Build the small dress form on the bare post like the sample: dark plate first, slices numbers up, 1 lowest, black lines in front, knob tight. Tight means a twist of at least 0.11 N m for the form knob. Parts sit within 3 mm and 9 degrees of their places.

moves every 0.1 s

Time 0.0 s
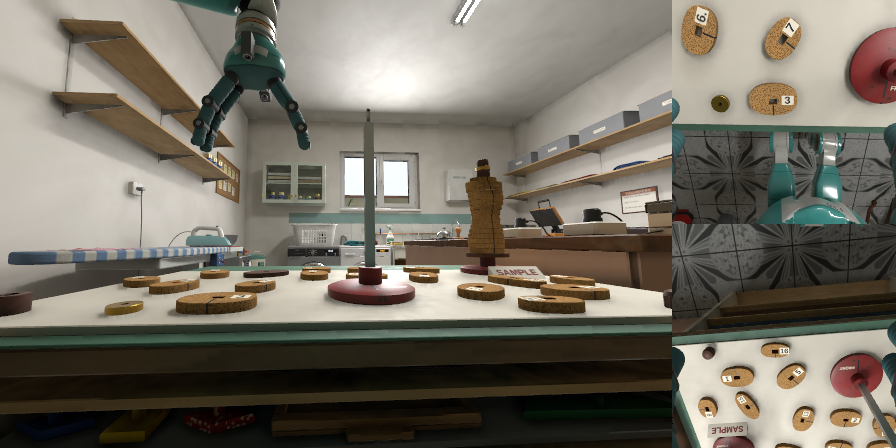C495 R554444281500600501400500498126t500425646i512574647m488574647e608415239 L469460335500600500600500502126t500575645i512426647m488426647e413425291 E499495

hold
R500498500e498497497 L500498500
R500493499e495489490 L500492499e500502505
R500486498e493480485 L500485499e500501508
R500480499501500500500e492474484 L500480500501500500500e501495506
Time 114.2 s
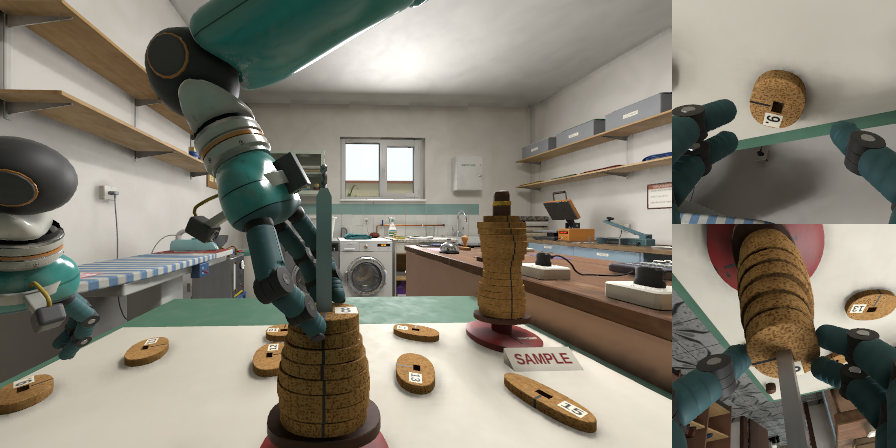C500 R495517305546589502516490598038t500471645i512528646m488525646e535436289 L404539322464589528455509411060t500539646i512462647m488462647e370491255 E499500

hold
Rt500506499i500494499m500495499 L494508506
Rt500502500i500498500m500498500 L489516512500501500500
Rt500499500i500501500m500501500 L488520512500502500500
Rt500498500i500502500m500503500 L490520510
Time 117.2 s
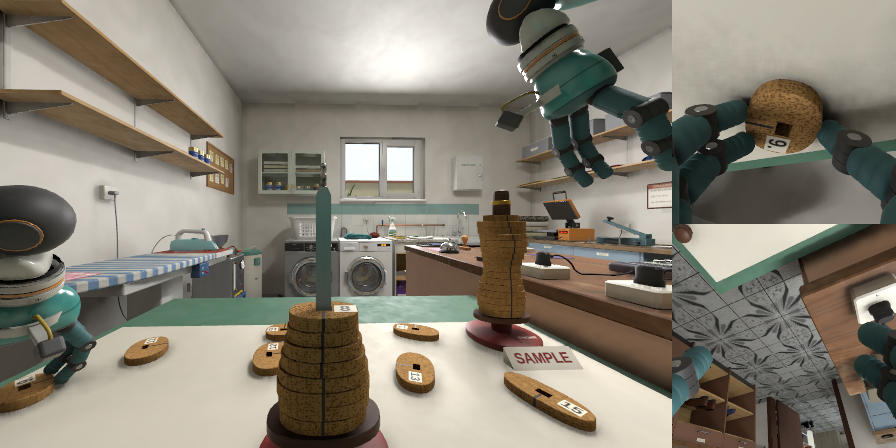C500 R588484321544589490535493594094t500444645i512555646m488554646e605427268 L399549328464589528453509412042t500530645i512470647m488473647e371495254 E499500

R528551505500503500500
R521555503500503500500
R515556502500503500500e507518506
R510548502e503514507
R506536501500501500500e502512506
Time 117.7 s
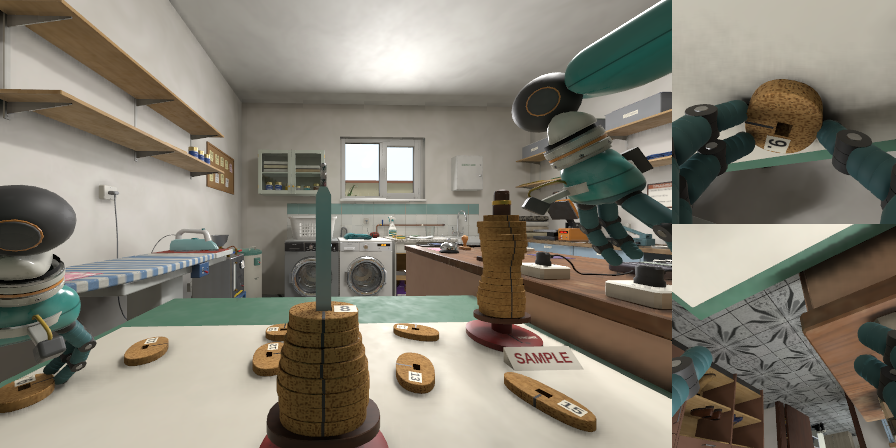C500 R597511323544589488539494592094t500444645i512555646m488554646e611438270 L399550327464589528453509412041t500530645i512470647m488473647e371495254 E499500

R503520500e502508503
Re500502501
hold
hold
L500496500
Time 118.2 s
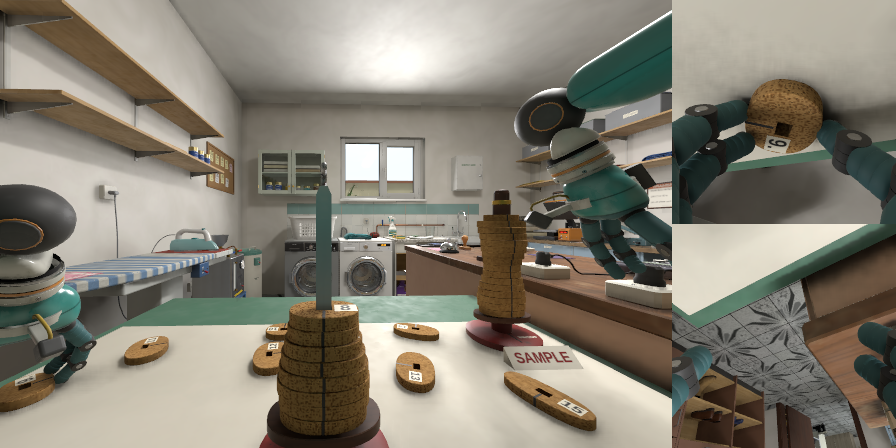C500 R598514323544589487539494592094t500444645i512555646m488554646e611439271 L399549327464589528453509412041t500530645i512470647m488473647e371495254 E499500

L501488499500501500500
L509476499500507500500
R500500500 L518469497500514500500
L529466496500522500500
L538468495499528500500
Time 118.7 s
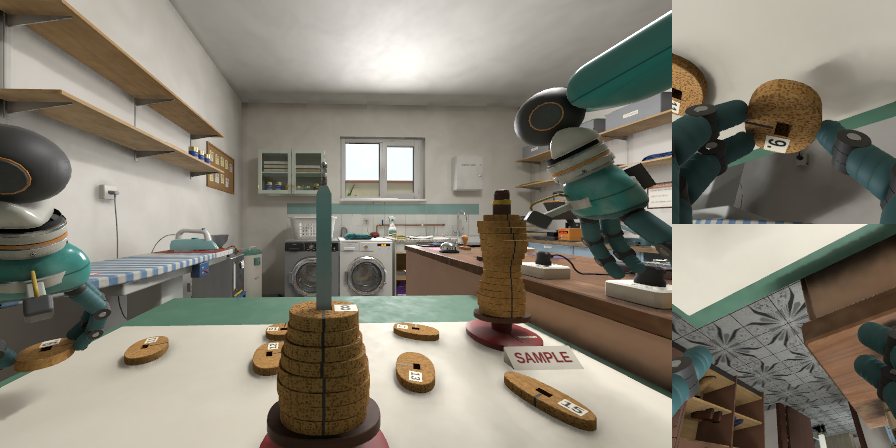C500 R598514323544589487539494592094t500444645i512555646m488554646e611439271 L409535326473589537432509427041t500530645i512470647m488473647e370489255 E499500

L542467495500531500500e500483504
L542468495500532500500
L542468495499532500500
L542469495499532499500
L542468496499532499500
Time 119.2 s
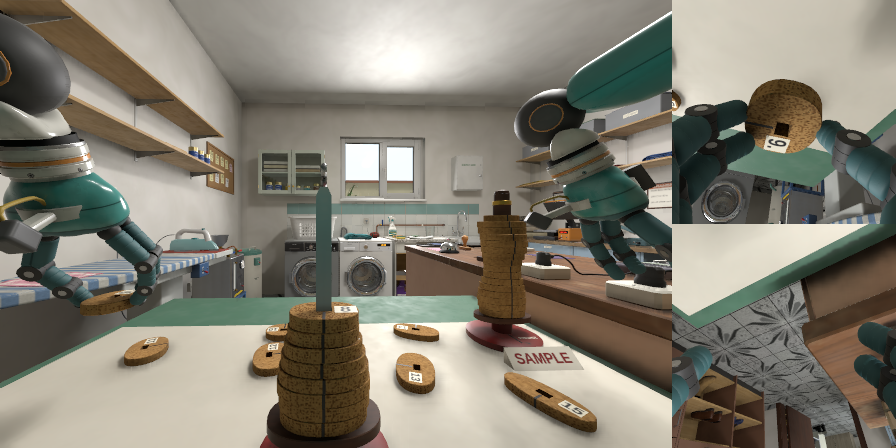C500 R598515323544589487539494592094t500444645i512555646m488554646e611439271 L433517323498589546403509479041t500530645i512470647m488473647e371482258 E499500

L542468496499532499500
L542468496500532500500
L542467496500532500500
L542467496499532499500
L542468496499532499500
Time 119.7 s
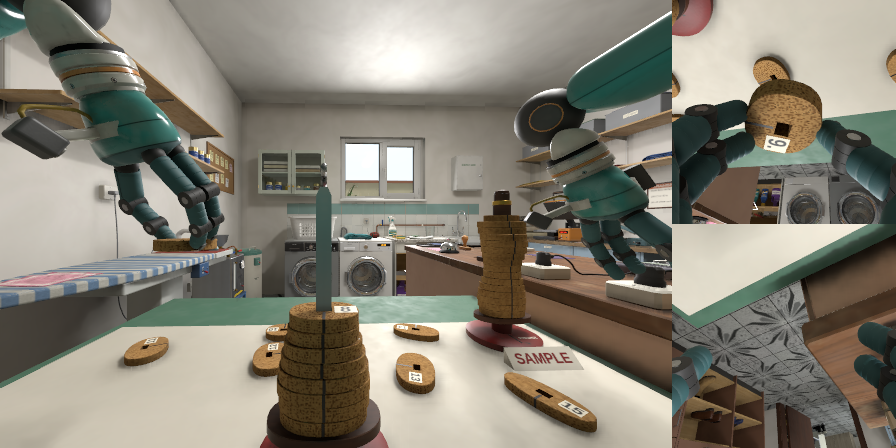C500 R598515323544589487539494592094t500444645i512555646m488554646e611439271 L455501321522589539406509533041t500530645i512470647m488473647e379478270 E499500

L542468497500532499500
L542468497500532500500
L543468497500532500500
L543468497500532499500
L543467497499532499500
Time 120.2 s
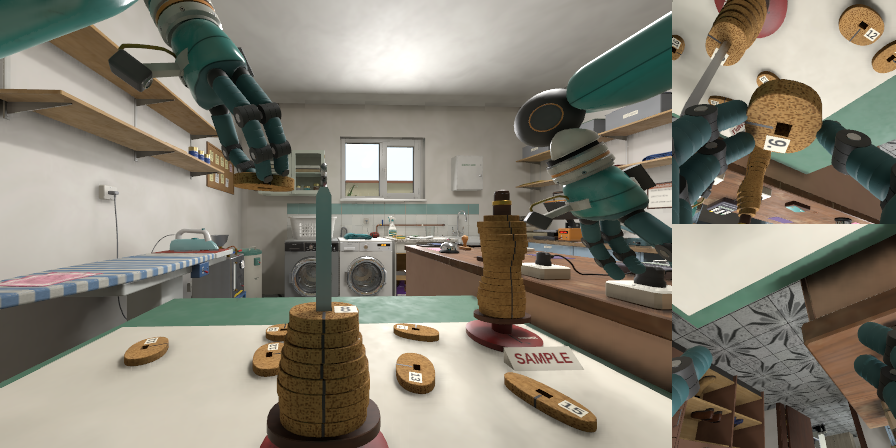C500 R598515323544589487539494592094t500444645i512555646m488554646e611439271 L478483318541589519442509581041t500530645i512470647m488473647e397473285 E499500

L542468497500531500500
L535474497500526500500e537481517
L526481498500519499500e523479508
L514490499500510499500e512485503
hold
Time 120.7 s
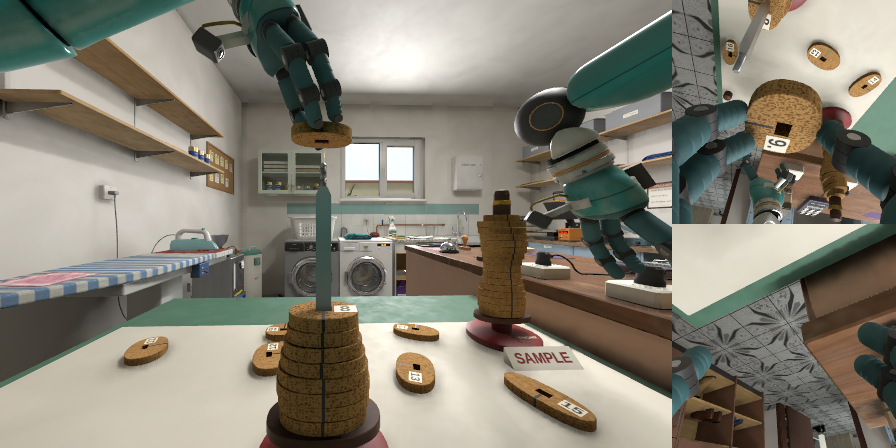C500 R598514323544589487539494592094t500444645i512555646m488554646e611439271 L495470316545589500480510598041t500530645i512470647m488473647e413463293 E499500

L500501500
hold
L500500498
L500502489500501500500
L501506479
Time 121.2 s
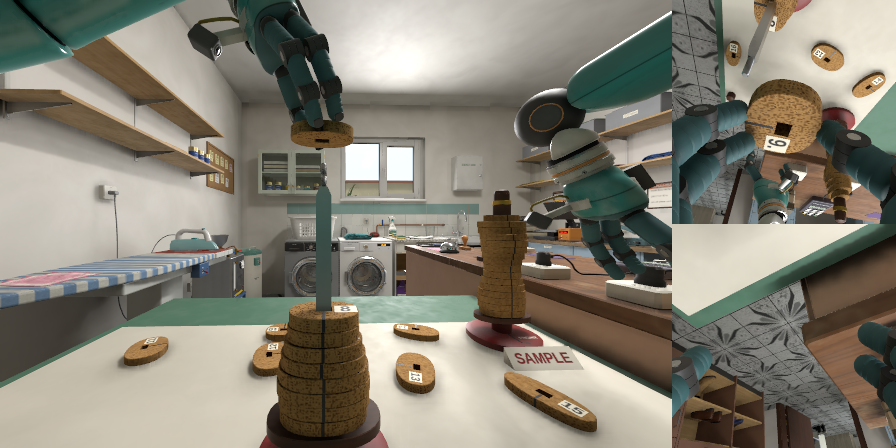C500 R598515323544589487539494592094t500444645i512555646m488554646e611439271 L495471313545589500481509598041t500530645i512470647m488473647e413464293 E499500

L501510476501501500500
L501513479
L500513487
L500513495
L500512499
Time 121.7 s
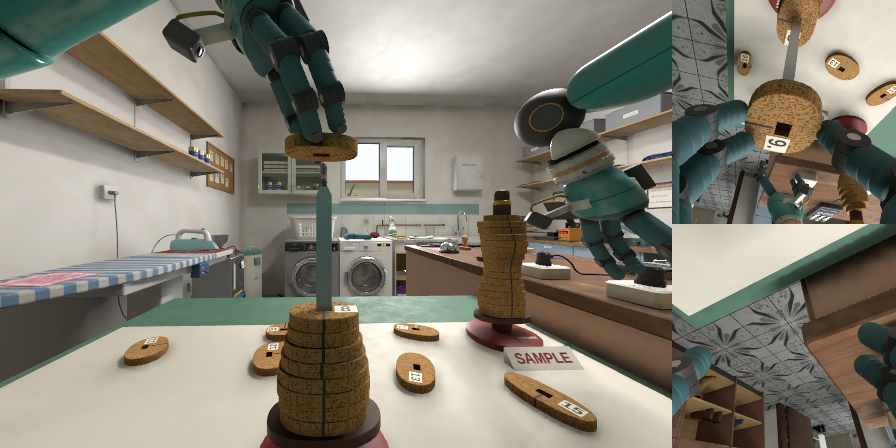C500 R598515323544589487539494592094t500444645i512555646m488554646e611439271 L496478306546589501481509598041t500530645i512470647m488473647e409468292 E499500

L500512500
L500514500
L500517500
L500518500
L500517500
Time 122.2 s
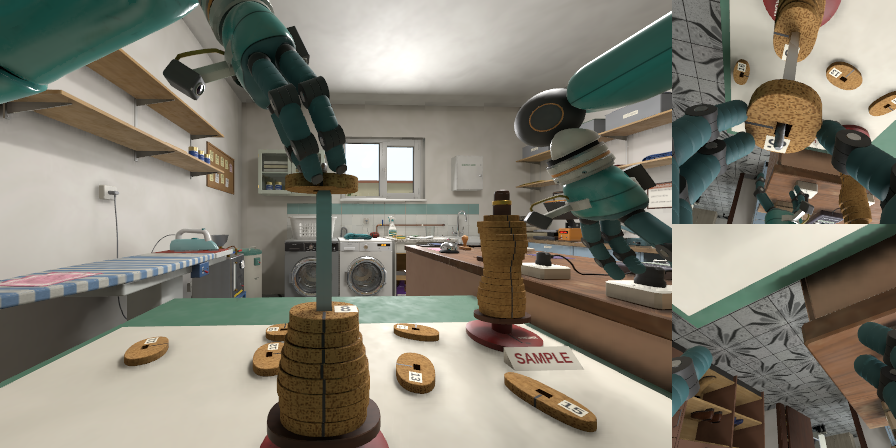C500 R598515323544589487539494592094t500444645i512555646m488554646e611439271 L496485306545589501481509598041t500530645i512470647m488473647e407473291 E499500

L500522499
L500530500
L499534500e491519495
L499536500500501499500e491519494
L499535500
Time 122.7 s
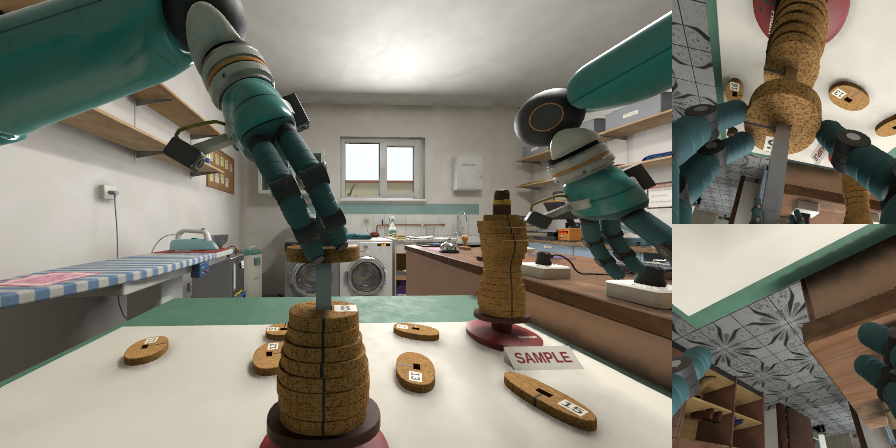C500 R598514323544589487539494592094t500444645i512555646m488554646e611439271 L496503306546589500482509598041t500529645i512469647m488473647e404483289 E499500

L499533500
L500525499
L499517499
L499508500
hold
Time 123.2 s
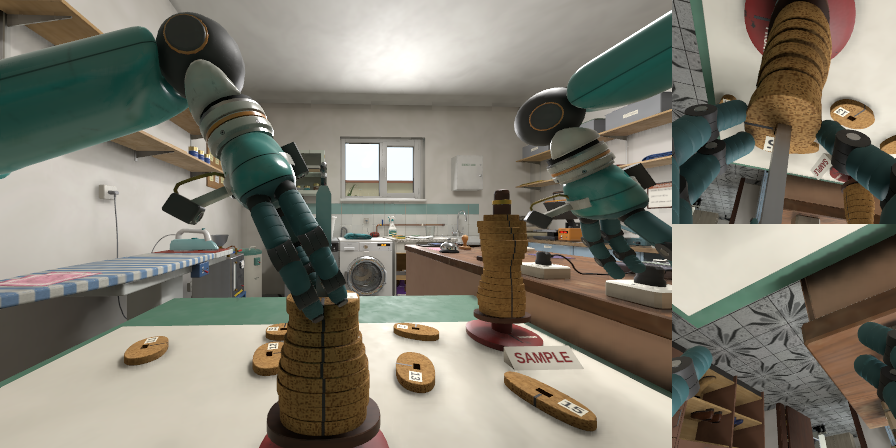C500 R598514323544589487539494592094t500444645i512555646m488554646e611439271 L496513306546589501482509598041t500529645i512470647m488473647e402490287 E499500

hold
Lt500496499i500505499m500504499
Lt500499500i500501500m500500501
Lt500502500i500498500m500498500
Lt500503500i500497500m500497500
Lt500504500i500496500m500495500
L500501500t500506500i500494500m500490500
Li500497500m500489500
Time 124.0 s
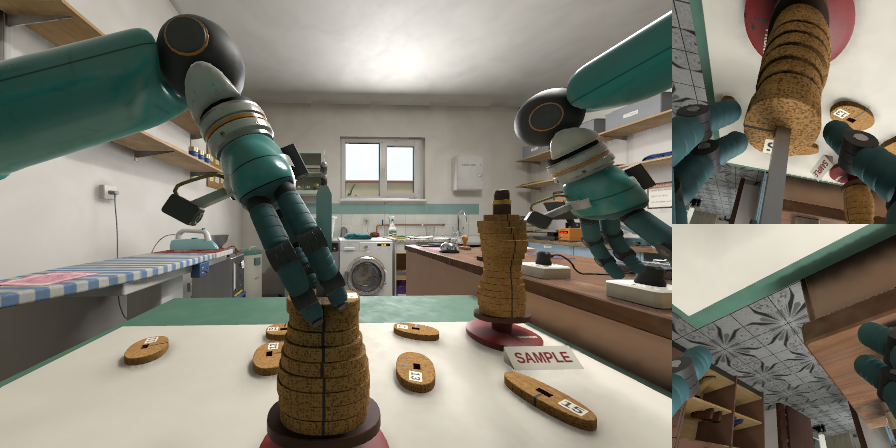C500 R598514323544589487539494592094t500444645i512555646m488554646e611439271 L496513306546589500482509598051t500534646i512465647m488468647e402490287 E499500

hold
Lm500498500
Lt500501500m500501500
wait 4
L494495500
L484486500
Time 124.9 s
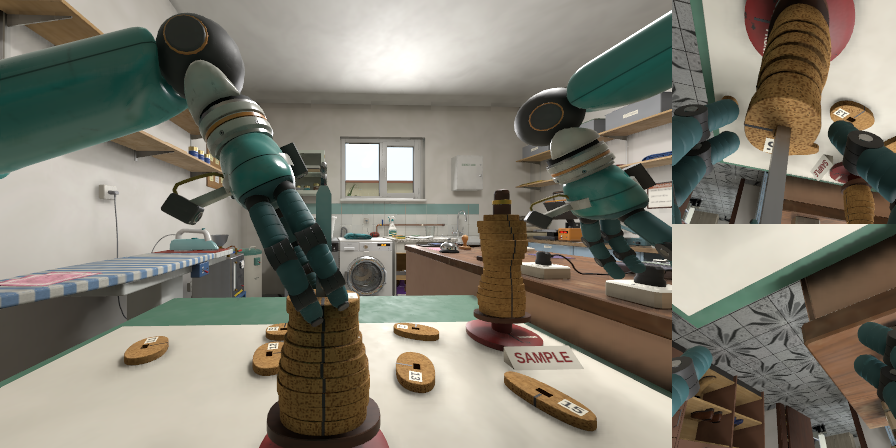C500 R598514323544589487539494592094t500444645i512555646m488554646e611439271 L495512306546589500482509598058t500538646i512463647m488463647e401489287 E499500

L473480503t500504500i500496500m500496500
L464479509
L466488523499499500500m500497500
L476502541
L484513553500499501500
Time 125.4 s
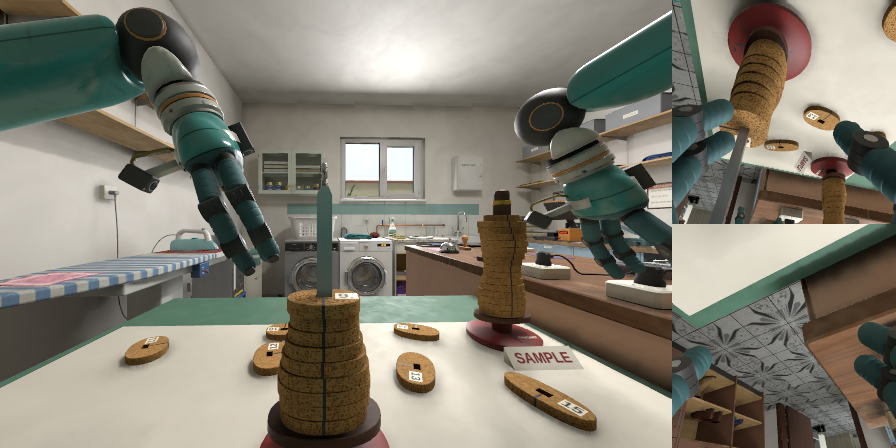C500 R598514323544589487539494592094t500444645i512555646m488554646e611439271 L480505313546589501481509598065t500541646i512460647m488460647e393485282 E499500

L487519555500498501500
L487523554
L487527552
L488530551501499500500
L488533550501498500500
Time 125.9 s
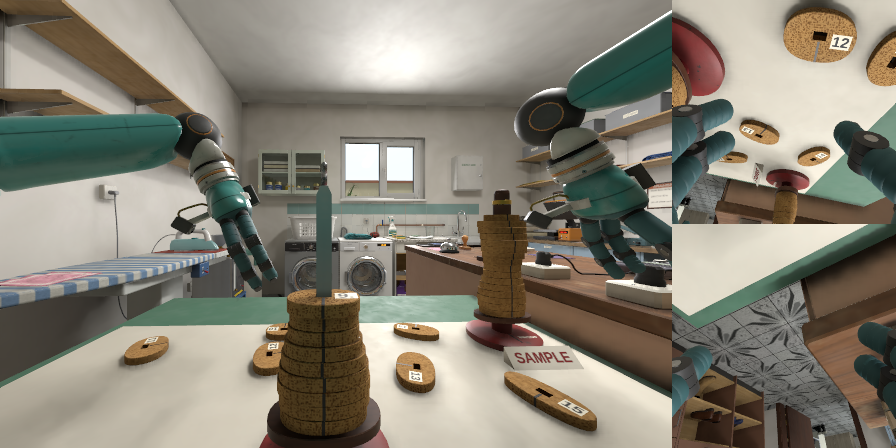C500 R598514323544589487539494592094t500444645i512555646m488554646e611439271 L471518345546589500479510597065t500541646i512460647m488460647e402489287 E499500

L489535548
L490535544
L491533540501498501500
L493528534
L495522524
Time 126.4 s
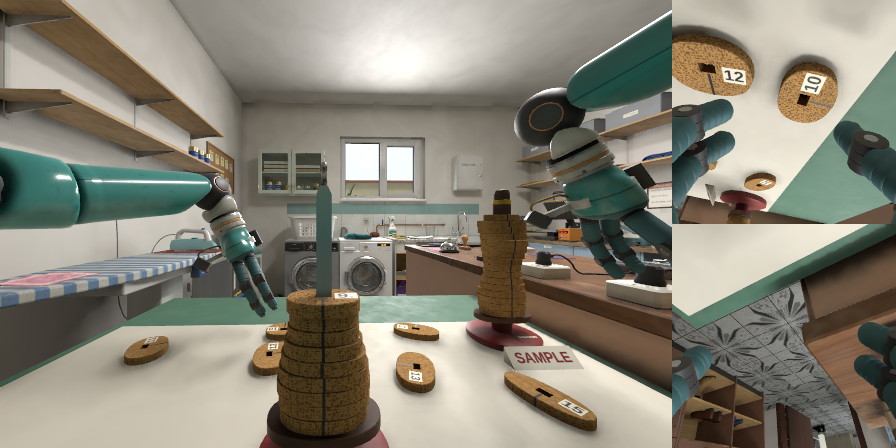C500 R598514323544589487539494592094t500444645i512555646m488554646e611439271 L466536367546589501477510597065t500541646i512460647m488460647e420490294 E499500

L498511512
hold
hold
hold
L508508501
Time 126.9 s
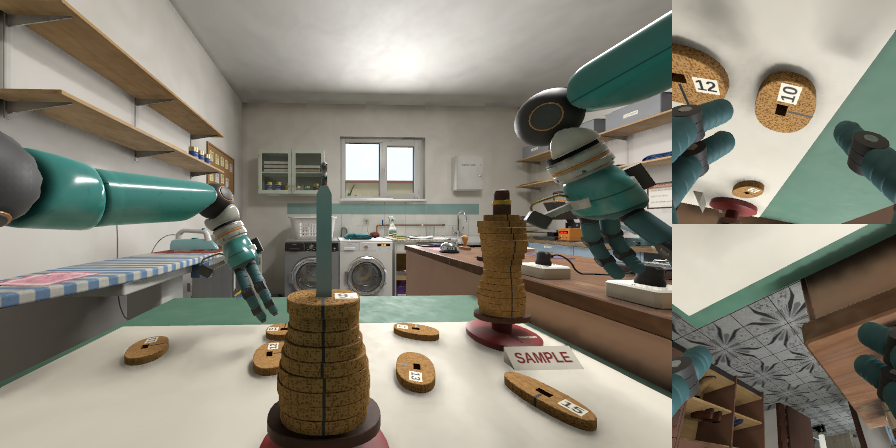C500 R598514323544589487539494592094t500444645i512555646m488554646e611439271 L465539370545589502477509597065t500541646i512460647m488460647e424489296 E499500

L516516502
L517520502500501500500
L513519502
L507515501
L502510500
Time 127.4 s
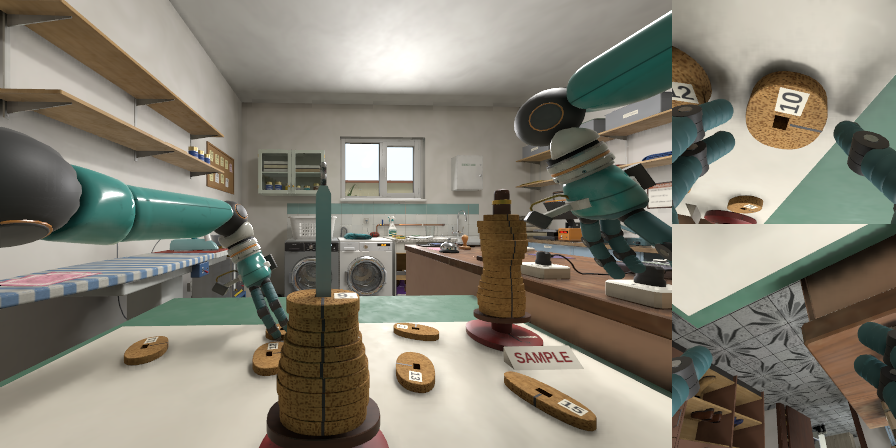C500 R598514323544589487539494592094t500444645i512555646m488554646e611439271 L472548371545589502478509597065t500541646i512460647m488460647e433492296 E499500

L499506500
hold
Lt500501500
Lt500496500i500504500m500504500
Lt500488500i500512500m500512500
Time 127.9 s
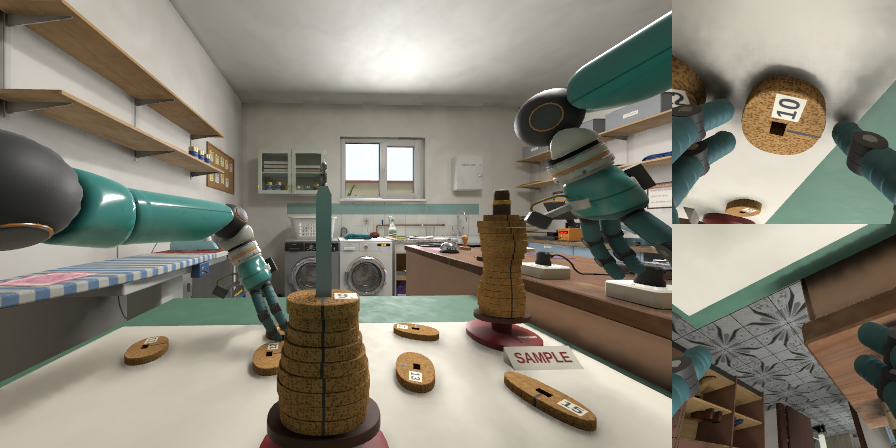C500 R598514323544589487539494592094t500444645i512555646m488554646e611439271 L472549372545589503478508597061t500540645i512462647m488462647e433492296 E499500

Li500512500m500512500
Lt500495500i500502500m500502500
Lt500496499i500502499m500502499
Lt500493499i500505499m500503499
Lt500491498i500508498m500506499
L500502498
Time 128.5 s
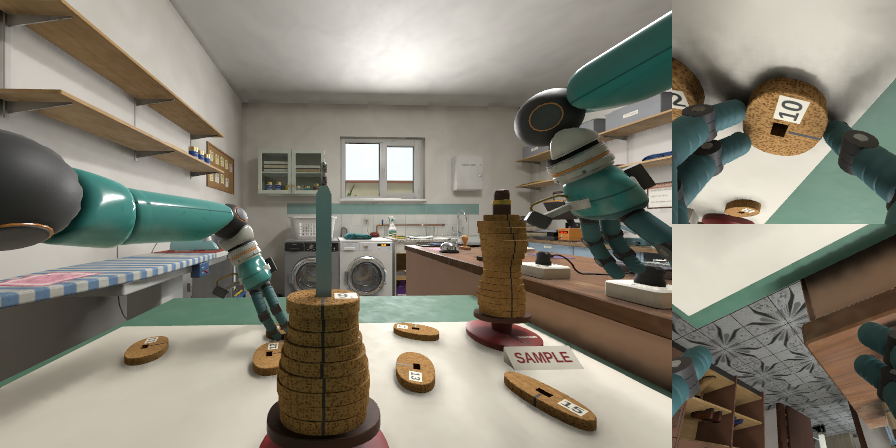C500 R598514323544589487539494592094t500444645i512555646m488554646e611439271 L472549372545589503478508597048t500534645i512468647m488471646e433492296 E499500

Lt500490498i500508498m500505499
Li500508499
hold
L500501499
L500494499
L500486499500499500500
L501474498500494500500e476495496
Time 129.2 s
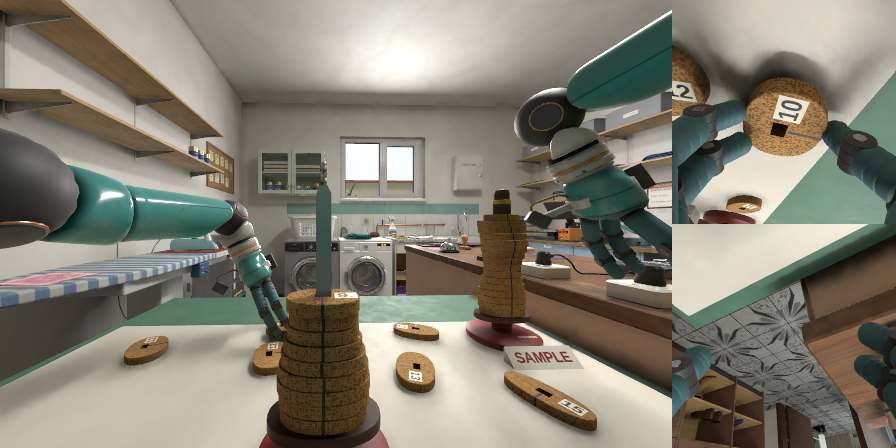C500 R598514323544589487539494592094t500444645i512555646m488554646e611439271 L472546371545589503477508597047t500533645i512469647m488471646e431492296 E499500

L502467494500488500500e466495494
L502462491500480500500
L504459489500473500500
L506456487500469500500
L507456485500467500500
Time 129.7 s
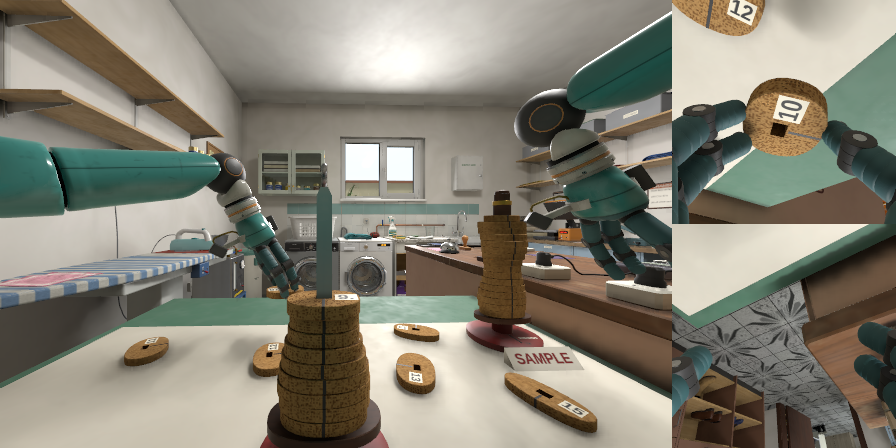C500 R598515323544589487539494592094t500444645i512555646m488554646e611439271 L474525367540589521440507580047t500533645i512468647m488471646e412489292 E499500

L508457484499466500500
L508459484499466500500
L509461484500466500500
L509464483500466500500
L510466482500466500500
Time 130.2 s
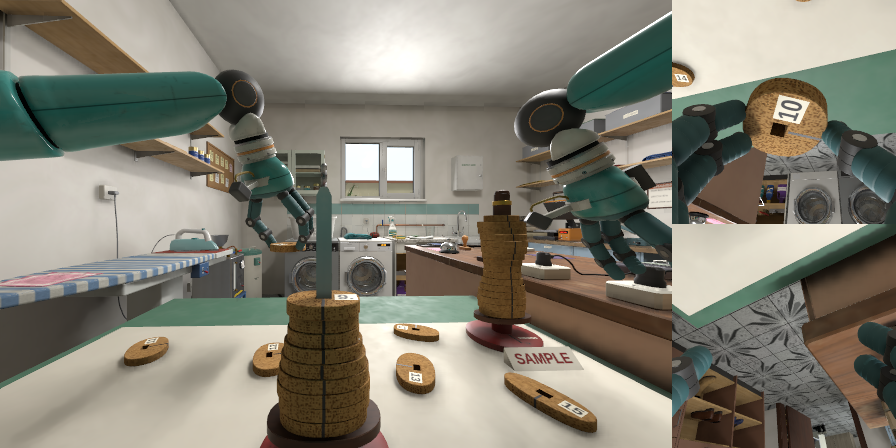C500 R598515323544589487539494592094t500444645i512555646m488554646e611439271 L477503358520589541404508528047t500533645i512468647m488471646e410478292 E499500

L510468482500466500500e520474508
L510470481500466500500e524472508
L511471480500467501500e526466506
L511474479500467501500e525457502
L511475479500466500500e526453498
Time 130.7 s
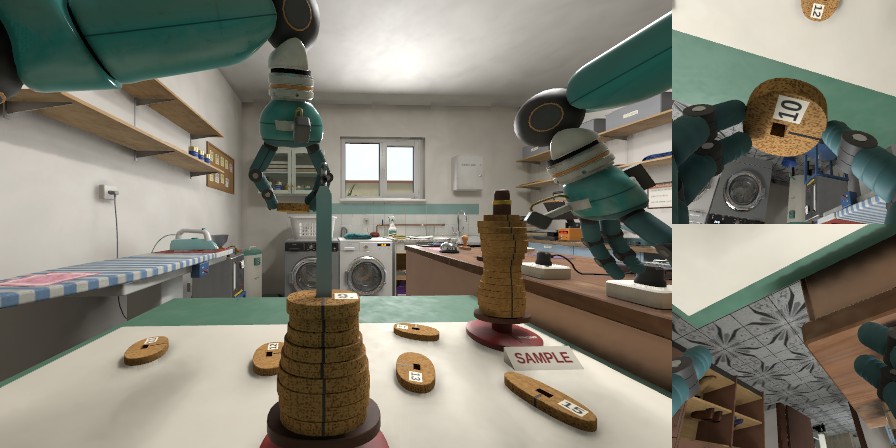C500 R598514323544589487539494592094t500444645i512555646m488554646e611439271 L483487347491589545406508467047t500533645i512468647m488471646e422460295 E499500

L511478478500466500500e528455495
L512480478500466500500e532458493
L512482477500466500500e532460490
Re500500500 L513483476501466500500e533463487
L513486475501466500500e532467485
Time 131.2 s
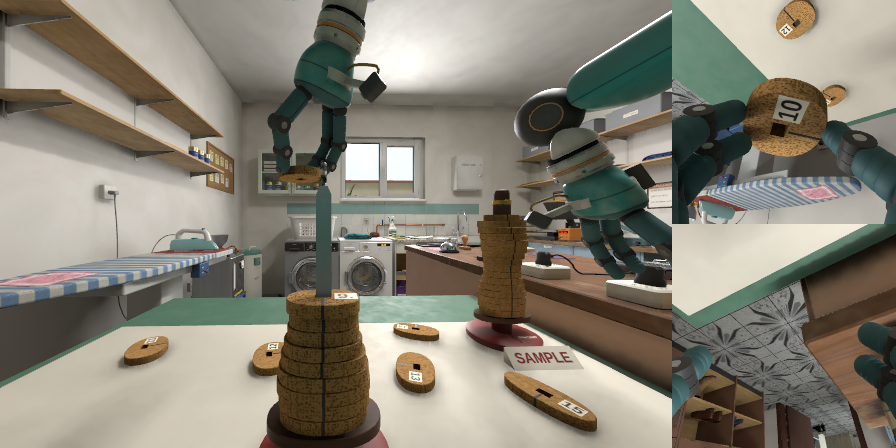C500 R598514323544589487539494592094t500444645i512555646m488554646e611439271 L489476334466589531445508417047t500533645i512468647m488471646e439437291 E499500

L513488475500467500500e533471484
L512490474500467500500e531473482
L513493473500466500500e529477481
L512493475501469500500e526481483
L510495480501476500500e520485485
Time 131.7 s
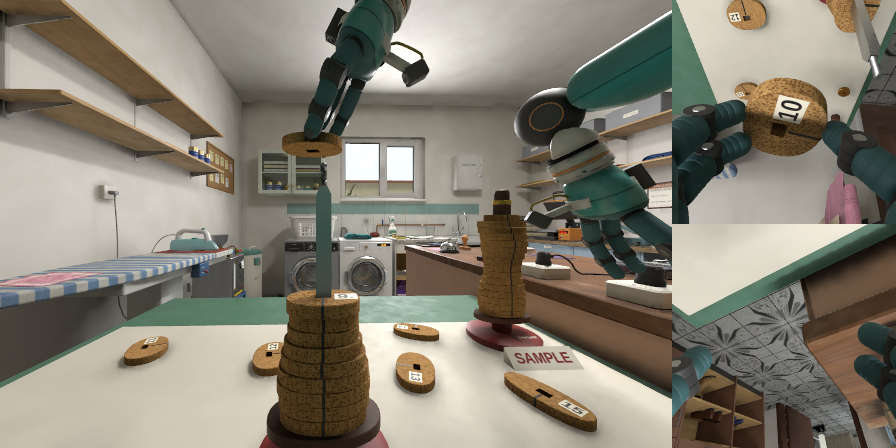C500 R598514323544589487539494592094t500444645i512555646m488554646e611439271 L495471319454589506504509401047t500533645i512468647m488471646e456424281 E499500

L506499487500484500500e513491490
Le506496495
L500500499
hold
L500499500500500499500
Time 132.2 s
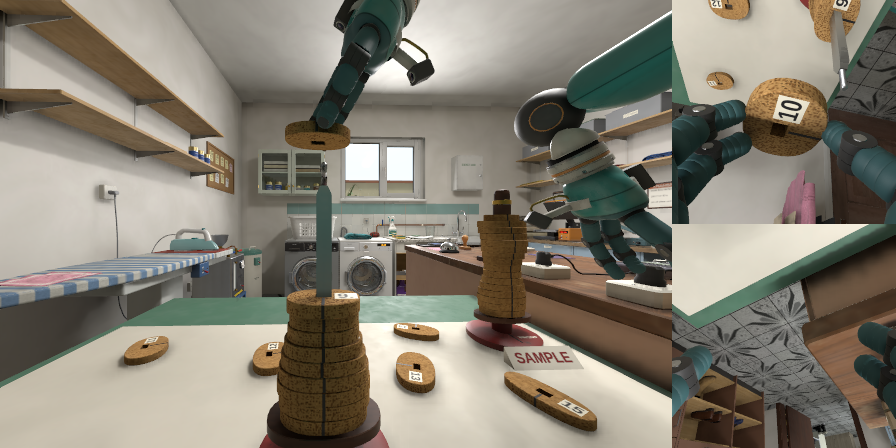C500 R598514323544589487539494592094t500444645i512555646m488554646e611439271 L497471316454589500518509402047t500533645i512468647m488471646e459421278 E499500

hold
L501502493
L503505481500499500500
L505509475
L504513476
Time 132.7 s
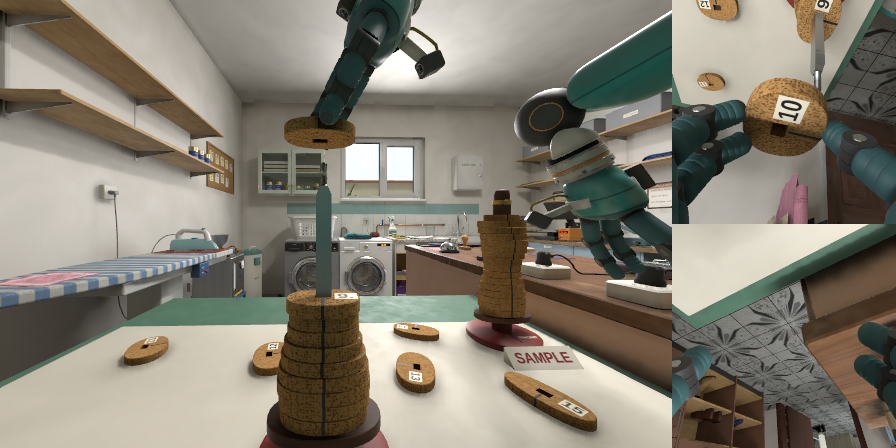C500 R598514323544589487539494592094t500444645i512555646m488554646e611439271 L498473309455589499519509402047t500533645i512468647m488471646e457419278 E499500

L503515482
L501514491
L501513498
L500513500
L500515500e501503502
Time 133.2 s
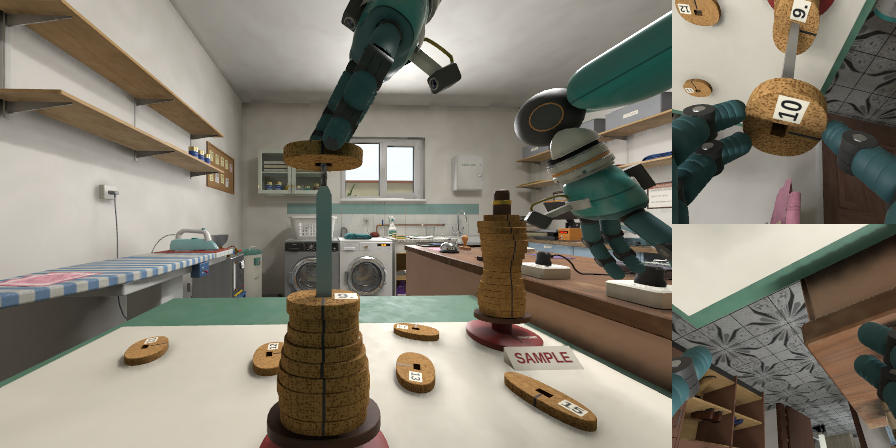C500 R598514323544589487539494592094t500444645i512555646m488554646e611439271 L499480304455589499520509402047t500533645i512468647m488471646e456421279 E499500

L500518500
L500519500
L500519500
L500523500
L499531500
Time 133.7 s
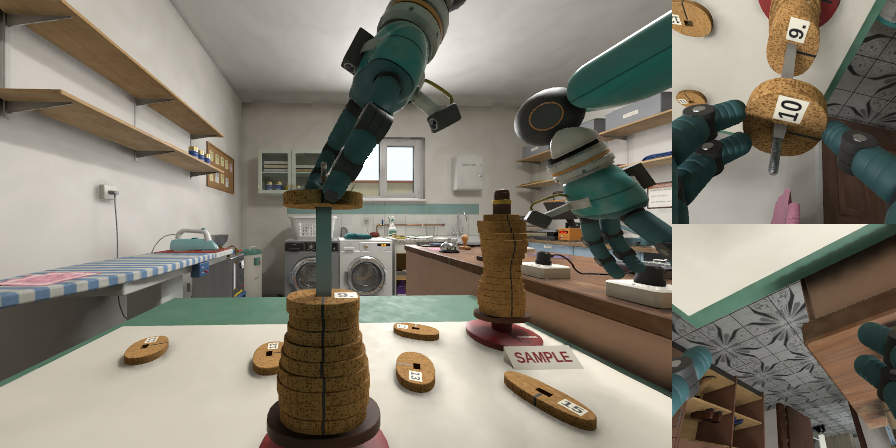C500 R598514323544589487539494592094t500444645i512555646m488554646e611439271 L499491304455589499520509402047t500533645i512468647m488471646e456424281 E499500

L500537500e504514509
L500539500e506514508
L499533500
L499524499500500500500
L499514500
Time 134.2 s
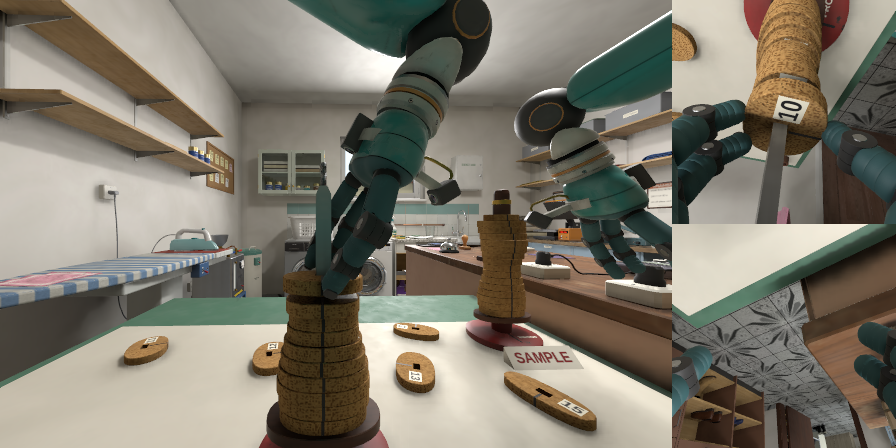C500 R598514323544589487539494592094t500444645i512555646m488554646e611439271 L499509304455589499520509402047t500533645i512468647m488471646e458431286 E499500

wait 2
L499501500
Lt500492499m500506498
Lt500496499i500504499m500503499
Lt500499500i500500501m500500501
Lt500501500i500499500m500498500
L500501500t500503500i500497500m500497500
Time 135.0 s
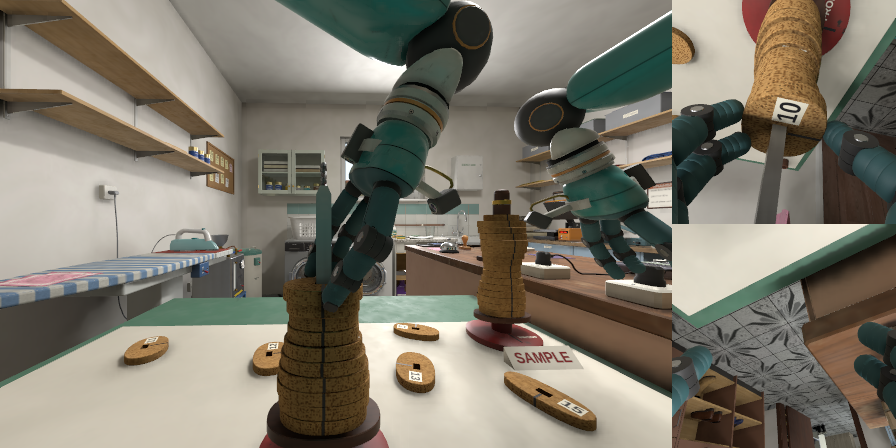C500 R598514323544589487539494592094t500444645i512555646m488554646e611439271 L499510304455589499520509402049t500534645i512467647m488471646e459432286 E499500

Lt500504500i500497500m500495500
Lt500506500i500494499m500490500
Li500495500m500489501
Lm500493500
Li500499500m500498500
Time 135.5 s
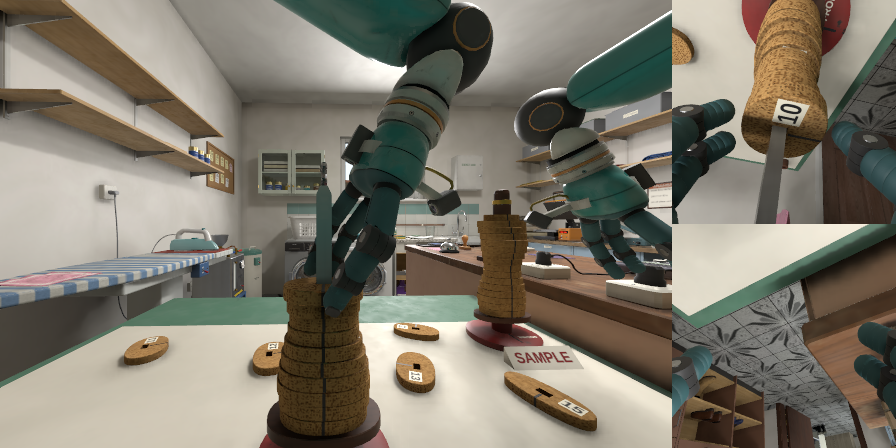C500 R598514323544589487539494592094t500444645i512555646m488554646e611439271 L499511304455589499520509402063t500540645i512461647m488460646e459432286 E499500

hold
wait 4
L505495500
L516487501
L525477502t500509500i500491500m500492500
L529469504t500513500i500487500m500488500
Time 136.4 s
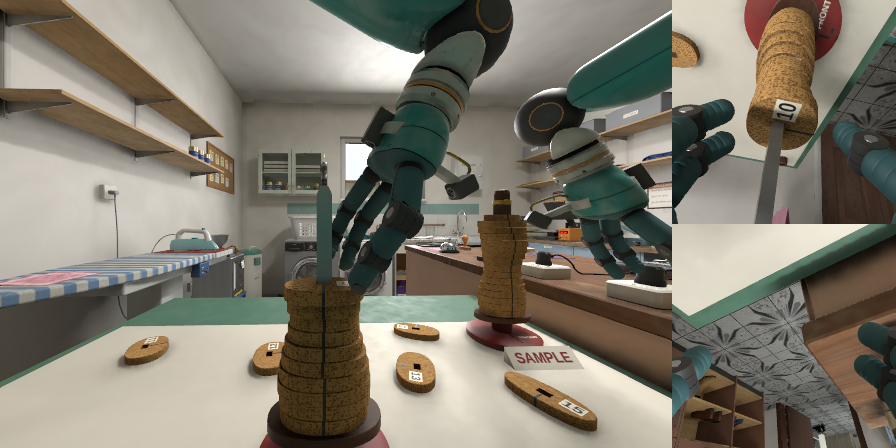C500 R598514323544589487539494592094t500444645i512555646m488554646e611439271 L505505305455589499520509402067t500542645i512459647m488459646e463432284 E499500

L517462508500499500500m500489500
L492457513500497500500t500506500e497484492
L474454518500496500500
L466454520500496500500
L464459522500496500500
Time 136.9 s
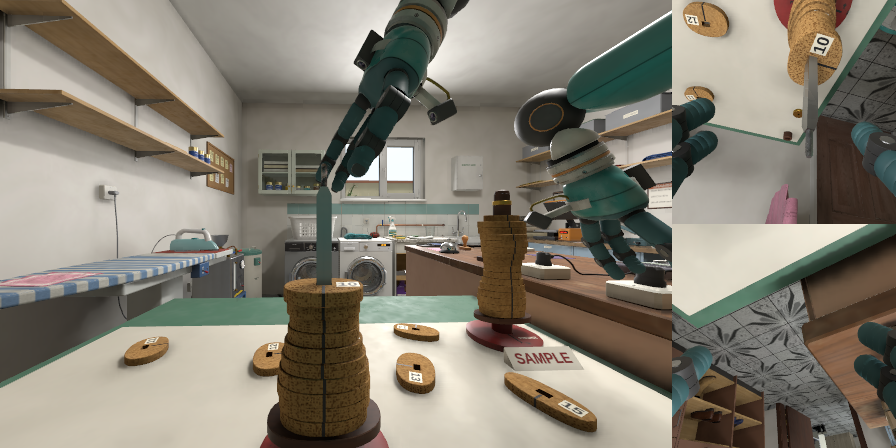C500 R598514323544589487539494592094t500444645i512555646m488554646e611439271 L502484311455589497524508403088t500553645i512448647m488448646e460425281 E499500

L461463523500496501500
R500500500 L457470525499495501500e478493499
L454479527499494500500e481492497
L452491528500494500500e481496499
L451504529500495501500e478505505
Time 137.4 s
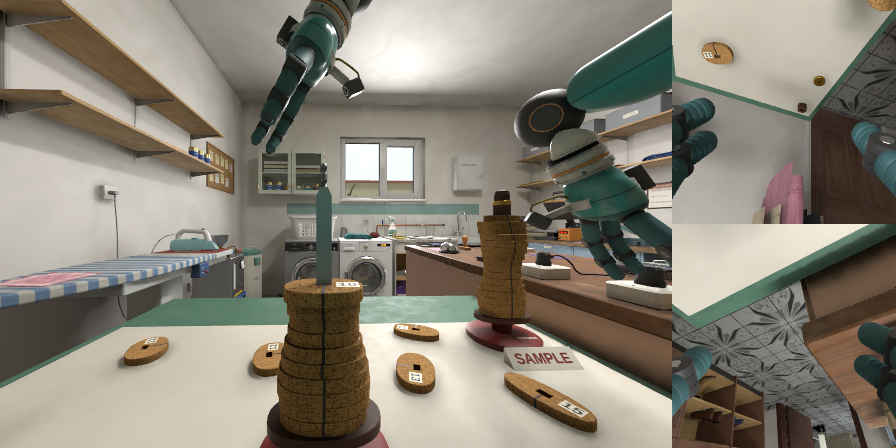C500 R598515323544589487539494592094t500444645i512555646m488554646e611439271 L476468326456589491534507406089t500553645i512448647m488448646e448421280 E499500

L453515528500495501500e476512510
L456525527500495500500e477515511
L459535524500496500500e478518512
L462540522500496500500e481520512
L466544520500496500500
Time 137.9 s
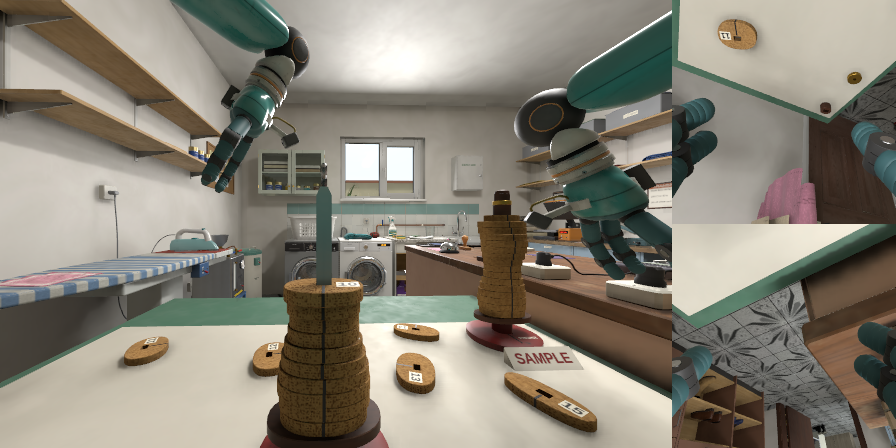C500 R598515323544589487539494592094t500444645i512555646m488554646e611439271 L454480339457589487542507409089t500553645i512448647m488448646e436430286 E499500

L469547518500496500500
L471548517501497500500
L473550516501497500500
L475552514500497500500
L476553514500498500500
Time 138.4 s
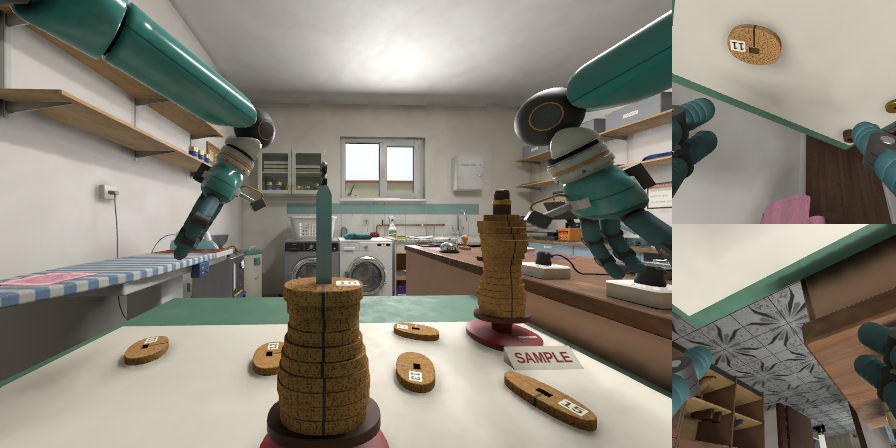C500 R598514323544589487539494592094t500444645i512555646m488554646e611439271 L436509349458589483549507413089t500553645i512448647m488448646e429445293 E499500

L477553514500498500500
L478553513500498500500
L481549511501498500500e504534507
L485540509e506528505
L491525506501499500500
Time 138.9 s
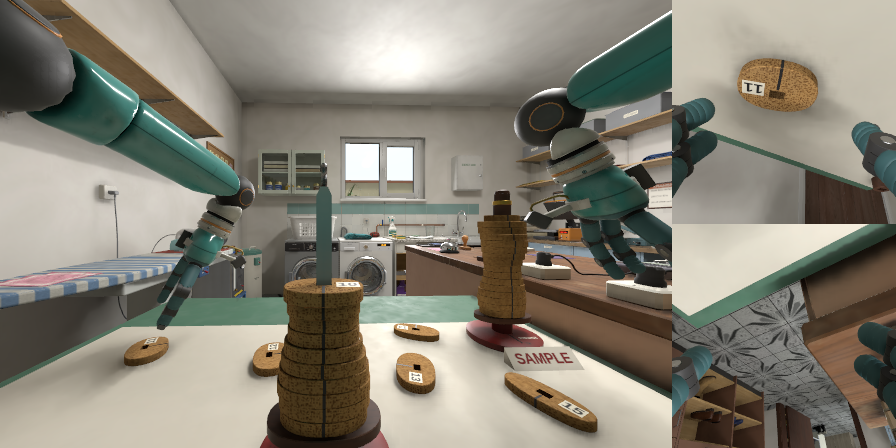C500 R598514323544589488539494592094t500444645i512555646m488554646e611439271 L425536356458589481552507415089t500553645i512448647m488448646e430465297 E499500

L496512502
hold
hold
hold
L493508497500499500500
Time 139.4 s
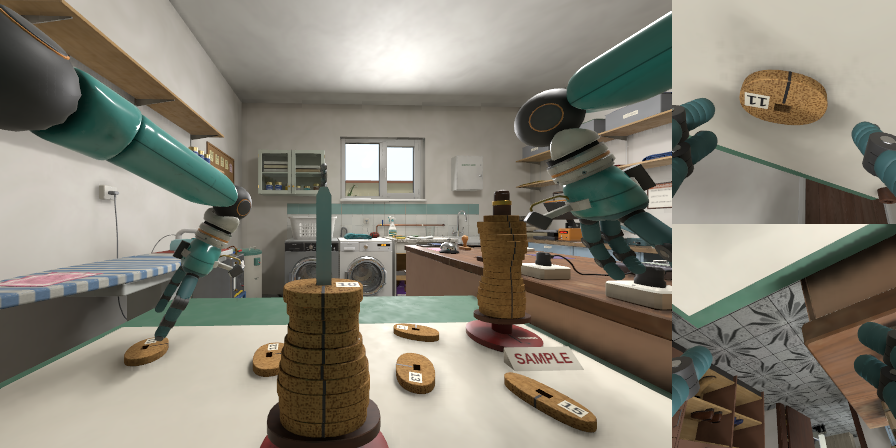C500 R598515323544589487539494592094t500444645i512555646m488554646e611439271 L424539357458589482553507415089t500553645i512448647m488448646e431468298 E499500

L486516494500498500500
L485520493500497500500
L489519495
L494515498500499500500
L498511499
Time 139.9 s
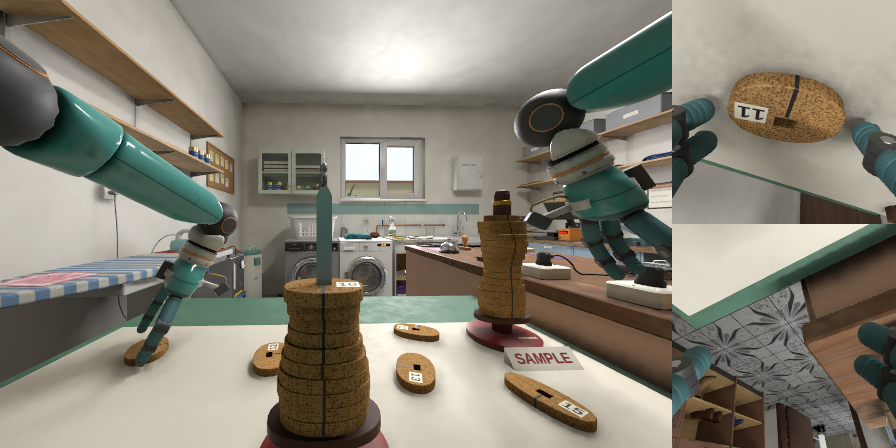C500 R598515323544589487539494592094t500444645i512555646m488554646e611439271 L418548354459589480555507417089t500553645i512448647m488448646e426472297 E499500

hold
L500502500
hold
Lt500487500i500508500m500509500
Lt500486500i500512500m500512500
Lm500512500
